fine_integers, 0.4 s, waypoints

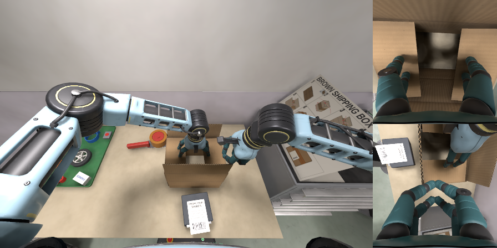R 362 -154 315, 18 17 -97, 98 1 19, 0, tips 18 -5 131, 19 7 131, -19 6 131, -19 -6 131. L 441 -33 200, 10 1 -99, 4 -100 -1, 112, tips 19 66 131, 19 -66 131, -19 -61 133, -19 66 131. Base. Head 0 50. Camera 130 0 754, 65 0 -76, 0 -100 0
36187,-15402,31540,21678,22181,3925,0,1812,-483,13110,1857,680,13135,-1857,574,13090,-1857,-597,13100,44053,-3270,20021,-31265,-561,-1592,11170,1852,6587,13097,1857,-6570,13133,-1857,-6122,13271,-1857,6556,13099,0,0,0,3,8651

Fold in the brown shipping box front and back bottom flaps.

33735,-12989,29823,20458,21241,2755,0,1814,-176,12982,1857,131,12902,-1857,157,12876,-1857,-170,12884,44104,-3304,19802,-31310,-584,-1636,11170,1852,6591,13094,1857,-6498,13160,-1857,-5999,13300,-1857,6814,13009,-3,-6,0,5,8647
